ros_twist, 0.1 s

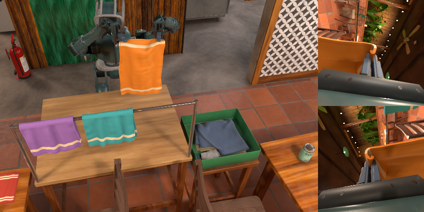R 606 30 1391, 94 35 -3, -3 0 -100, 4. L 621 211 1382, 97 -23 -5, 5 -1 100, 5. Base. Camera 1989 -109 2242, -70 17 -69, 22 98 1

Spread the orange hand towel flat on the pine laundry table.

right_twist: {linear: {x: 0.130, y: -0.074, z: -0.046}, angular: {x: -0.04, y: -0.09, z: 0.07}}
right_gripper: {position: 0.000}
left_twist: {linear: {x: 0.118, y: -0.071, z: -0.050}, angular: {x: 0.00, y: -0.06, z: 0.08}}
left_gripper: {position: 0.000}
cmd_vel: {linear: {x: 0.000, y: 0.000}, angular: {z: 0.00}}
